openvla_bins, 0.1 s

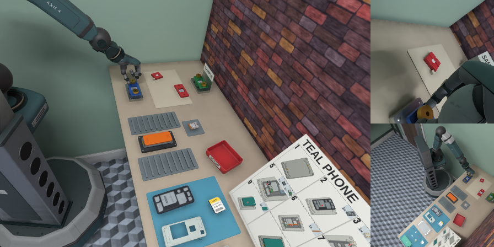R -233 -191 988, -4 77 64, 77 -38 51, 8, tips 15 30 124, 15 63 125, 7 44 70. Base. Camera 665, 15 -67 -72

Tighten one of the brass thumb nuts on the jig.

128 128 128 132 133 138 0 128 128 128 128 128 128 128 128 127 128 128 128
